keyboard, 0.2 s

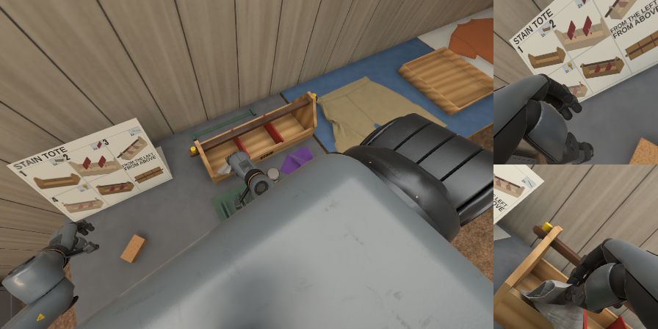R -51 678 327, -24 88 40, -47 -47 75, 0, tips 19 43 123, 25 58 123, 6 50 126, -14 43 56. L -495 672 66, 1 100 1, 63 0 -78, 46, tips 17 -15 124, 26 -79 125, 6 -78 125, -13 -40 67. Base. Head -36 64. Camera 847, 0 90 44, 100 0 0

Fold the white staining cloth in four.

R> r23 s23 k7 l5 L> x1
